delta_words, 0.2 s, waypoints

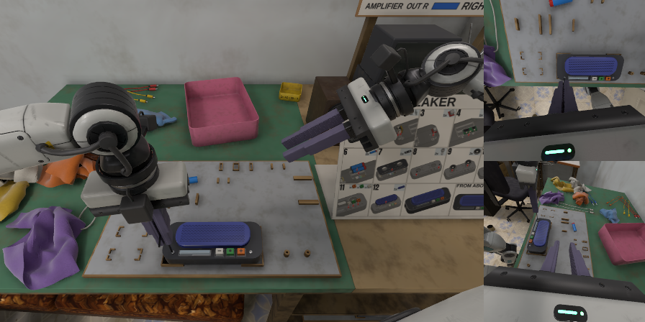R 96 311 344, -77 63 5, 4 -4 100, 26. L -142 402 206, 0 100 0, 99 0 16, 2. Base. Head -19 45. Camera 524, 0 71 71, 100 0 0

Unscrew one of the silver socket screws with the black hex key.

R right 0 tipnear 1 L cw 26 close 2 B500500500
